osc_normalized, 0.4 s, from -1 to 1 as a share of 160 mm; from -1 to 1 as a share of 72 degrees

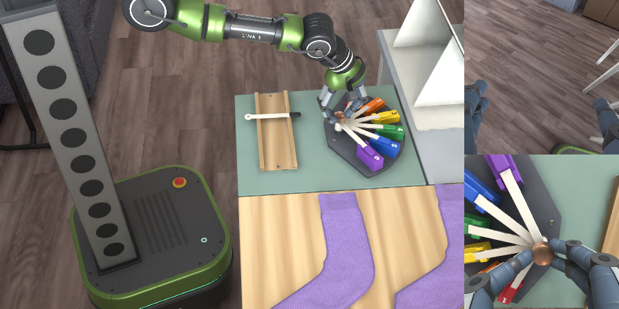R 478 -352 845, -4 1 -100, -98 19 4, 18, tips 0 -18 144, 12 18 146, -12 16 146. L 311 420 990, 69 13 -71, 18 -98 0, 126, tips 0 75 145, 12 -74 147, -12 -74 147. Base. Camera -58 -1256 1780, 20 67 -71, 93 -35 -7

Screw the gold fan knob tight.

[-0.007, 0.004, 0.001, 0.000, 0.001, 0.286, 0.58, 0.000, -0.090, 0.022, 0.000, 0.081, 0.016, 0.000, 0.075, 0.017, 0.000, 0.000, 0.000, 0.000, 0.000, 0.000, -1.00, 0.000, 0.000, 0.000, 0.000, 0.000, 0.000, 0.000, 0.000, 0.000, 0.000, 0.000, 0.000]
